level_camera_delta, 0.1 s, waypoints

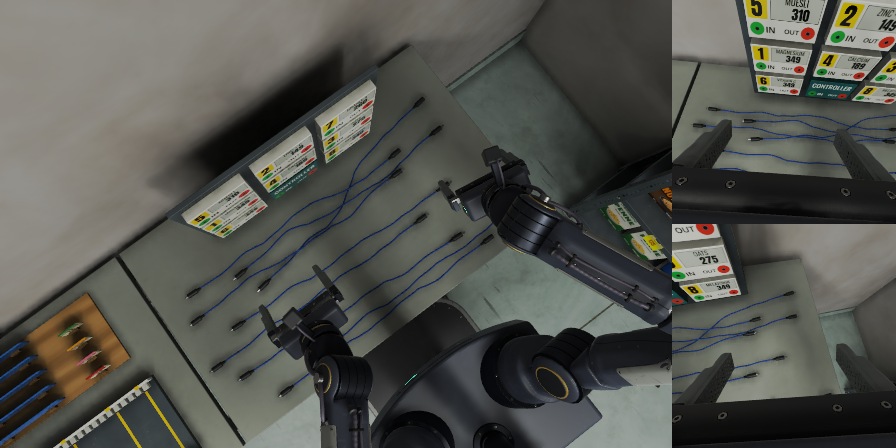R 237 943 214, -14 83 54, 88 -15 45, 110. L -96 951 -7, -42 71 57, 80 0 60, 110. Base. Camera 1260, -2 99 12, 100 2 0

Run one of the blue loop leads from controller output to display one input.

R386508446512480526500 L500500500499500500500 B500500501
